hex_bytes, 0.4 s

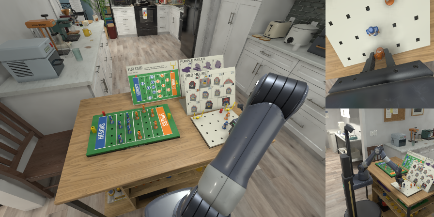R 426 654 492, -5 98 18, 95 -1 31, 29. Base. Head -14 44. Camera 726, 0 69 72, 100 0 0

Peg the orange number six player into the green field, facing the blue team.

8FF6985A97E87DF91BFFF800800800800800
